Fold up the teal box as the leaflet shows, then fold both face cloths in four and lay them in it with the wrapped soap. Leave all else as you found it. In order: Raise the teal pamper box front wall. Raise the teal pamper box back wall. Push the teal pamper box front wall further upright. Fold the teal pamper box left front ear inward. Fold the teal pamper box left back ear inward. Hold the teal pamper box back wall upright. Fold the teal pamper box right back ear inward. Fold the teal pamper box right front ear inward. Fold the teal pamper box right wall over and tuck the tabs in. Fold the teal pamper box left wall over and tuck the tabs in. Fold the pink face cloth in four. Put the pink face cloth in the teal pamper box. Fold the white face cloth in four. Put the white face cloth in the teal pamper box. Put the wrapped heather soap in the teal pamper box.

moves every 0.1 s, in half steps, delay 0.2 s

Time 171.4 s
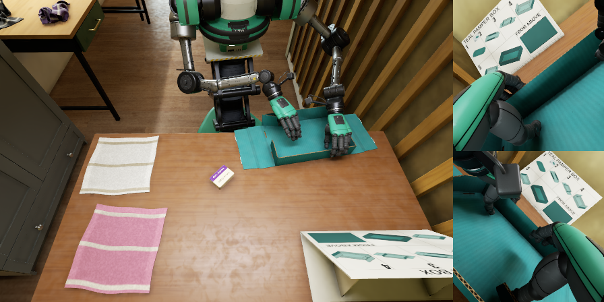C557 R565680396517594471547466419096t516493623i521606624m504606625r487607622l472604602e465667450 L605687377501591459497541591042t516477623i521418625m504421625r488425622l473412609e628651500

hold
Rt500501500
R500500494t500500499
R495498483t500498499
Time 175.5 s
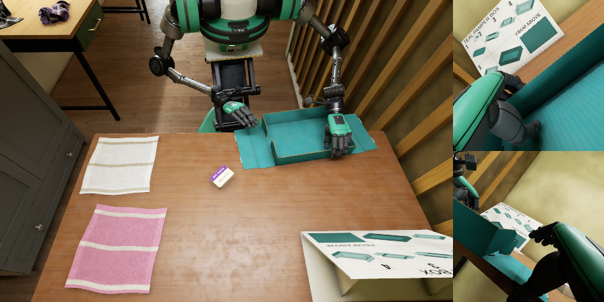C557 R526685402548553430530415456096t515488623i521606624m504606625r487607622l472604602e424677492 L605687377501591459497541591042t516477623i521418625m504421625r488425622l473411609e628651500

hold
hold
R501496497
R499492498500498500500
R499486498
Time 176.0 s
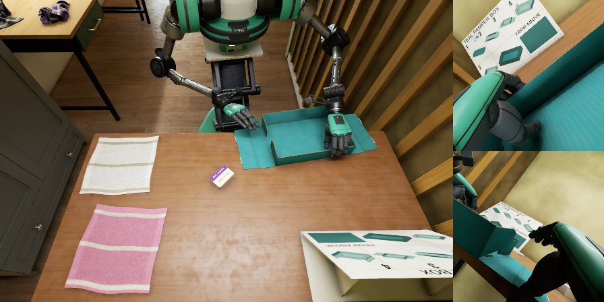C557 R526685400548553430530415456096t515488623i521606624m504606625r487607622l472604602e426677491 L605687377501591459497541591042t516477623i521418625m504421625r488425622l473411609e628651500

R499484496
R501480496
R501478496
R501474496t499501500
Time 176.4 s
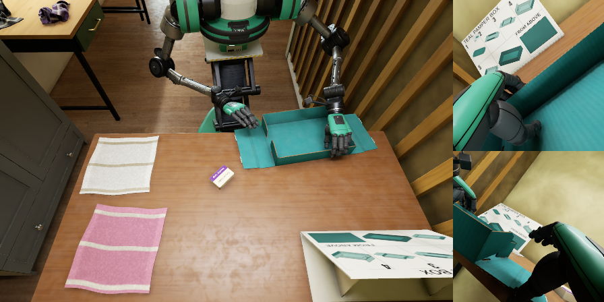C557 R526682400549553431531415457096t516487623i521606624m504606625r487607622l472604602e424677490 L605687377501591459497541591042t516477623i521418625m504421625r488425622l473411609e628651500

R501472496
R503472495
R507472496t498504501
R510472497t498506502
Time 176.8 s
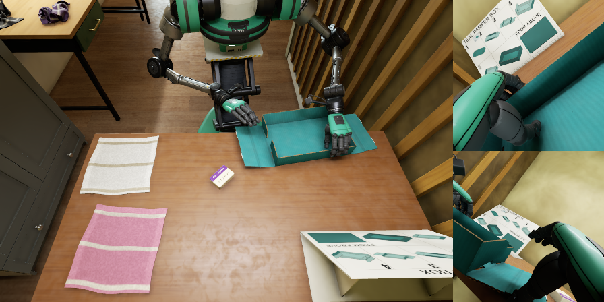C557 R526677400549553431531415457096t516485622i521606624m504606625r487607622l472604602e423675487 L605687377501591459497541591042t516477623i521418625m504421625r488425622l473412609e628651500

R510472499
R510474499t499507502
R512478498t500508503
R514480498
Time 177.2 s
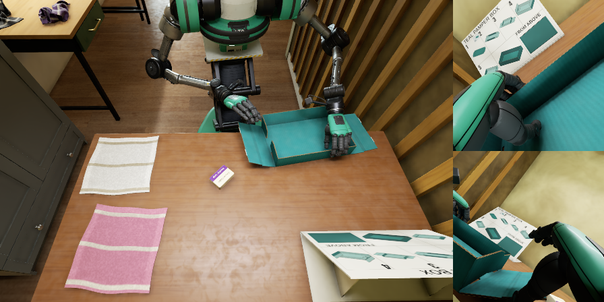C557 R527672400549553431530415457096t515484622i521606624m504606625r487607622l472604602e422674484 L605688377501591459497541591042t516477623i520418625m504421625r488425622l473411609e628651500

R512484498t500508502
R510486499t500508502
R510488499
hold
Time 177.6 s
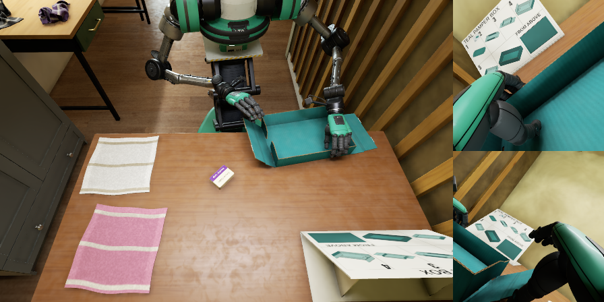C557 R529668400549553431531415457096t515486622i521606624m504606625r487607622l472604602e423674481 L605688377501591459497541591042t516477623i520418625m504421625r488425622l473411609e628651500

hold
Rt501505501
hold
hold
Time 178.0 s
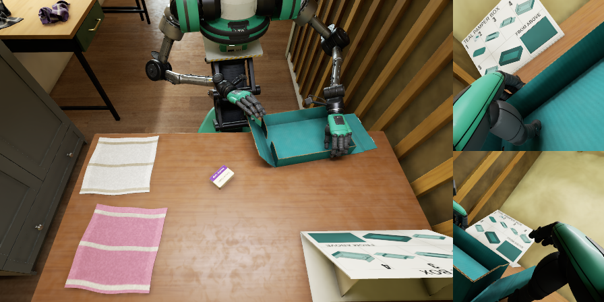C557 R531666400549553431531415457096t514489623i521606624m504606625r487607622l472604602e423674479 L605688377501591459497541591042t516477623i520418625m504421625r488425622l473411609e628651500

Rt502504501
Rt502503501
Rt502502500
hold
hold
hold
hold
Rt502502501
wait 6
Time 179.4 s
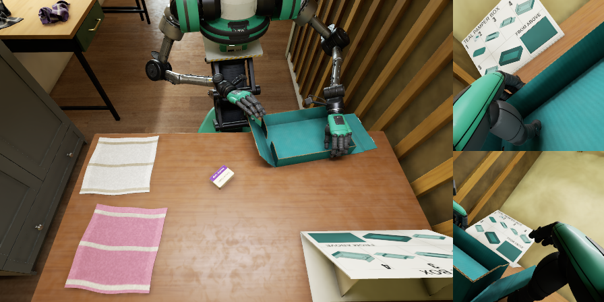C557 R531666400549553431531415457096t515490623i521606624m504606625r487607622l472604602e423674479 L605688377501591459497541591042t516477623i520418625m504421625r488425622l473411609e628651500

hold
Rt503502500
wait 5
Rt501501501
hold
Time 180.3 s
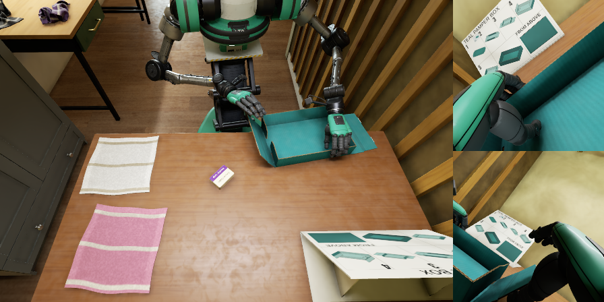C557 R531666400549553431531415457096t516491623i521606624m504606625r487607622l472604602e423674479 L605688377501591459497541591042t516477623i520418625m504421625r488425622l473411609e628651500

hold
hold
hold
hold
hold
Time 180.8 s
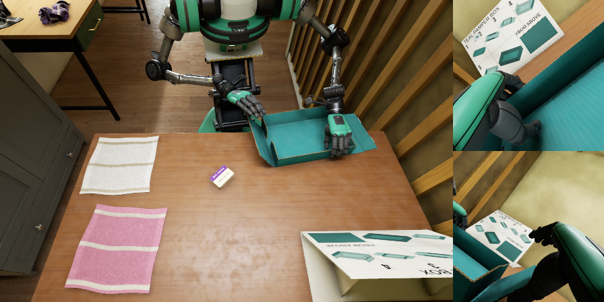C557 R531666400549553431531415457096t515490623i521606624m504606625r487607622l472604602e423674479 L605688377501591459497541591042t516477623i520418625m504421625r488425622l473411609e628651500

Rt502502500
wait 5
R505496494
R508492491
R512488490t501502501
R514486491
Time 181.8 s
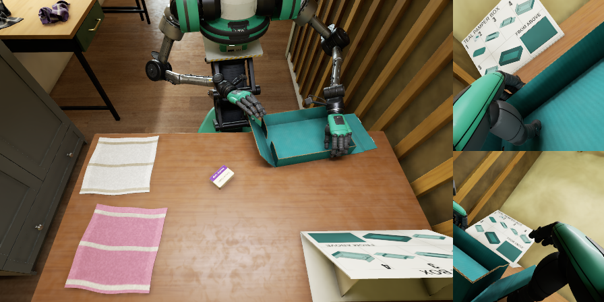C557 R531665399549553431531415457096t516490623i521606624m504606625r487607622l472604602e423674479 L605688377501591459497541591042t516477623i520418625m504421625r488425622l473411609e628651500

R518484492t501503501
R523484493e517498474
R530484495
R530484497
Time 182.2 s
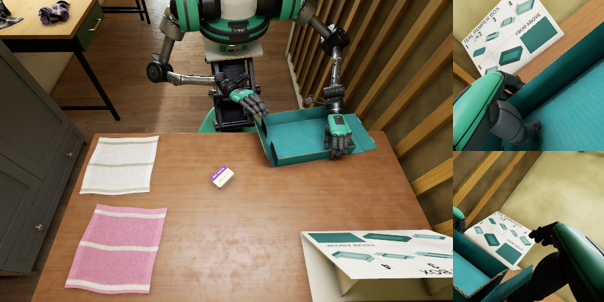C557 R534662398549553431531415457096t515489623i521606624m504606625r487607622l472604602e425674476 L605688377501591459497541591042t516477623i520418625m504421625r488425622l473411609e628651500

R532488500
R530490503
R528492504
R524494503500500500500
